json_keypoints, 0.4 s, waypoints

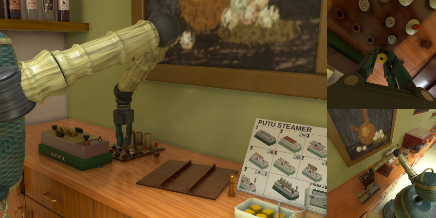R 695 46 85, -1 0 -100, 43 -90 -1, 24. Base. Camera -324 -1175 536, 71 68 -19, 69 -72 1
{"arm": {"points": [696.1, 45.9, 204.7, 685.9, 66.1, 84.9, 704.9, 26.7, 84.6]}, "base": [0.0, 0.0, 0.000]}

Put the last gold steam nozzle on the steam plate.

{"arm": {"points": [662.0, 77.7, 265.3, 647.1, 92.0, 145.4, 676.0, 64.4, 145.2]}}
